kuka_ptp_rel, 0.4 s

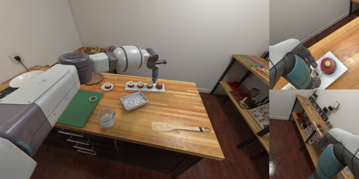R joints 125 102 -82 129 69 -103 65, 422 -584 1307, 0 0 -100, 69 -72 0, 119, tips 21 -14 152, 30 130 154, 6 130 155. L joints 97 20 -94 65 72 -59 49, 886 -5 1003, -19 -10 -98, -98 9 18, 25, tips 22 -34 153, 30 -83 154, 6 -75 154. Torso joints 539. Base. Head 12 41. Camera 149 17 1525, 74 15 -66, 20 -98 0

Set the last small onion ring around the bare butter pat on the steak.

R: PTP_REL {A1 0.14, A2 -0.13, A3 0.21, A4 0.10, A5 0.09, A6 -0.25, A7 0.12}
L: PTP_REL {A1 -1.57, A2 -6.27, A3 0.75, A4 -9.76, A5 2.05, A6 1.78, A7 -5.13}
L: GRIP(10.1)
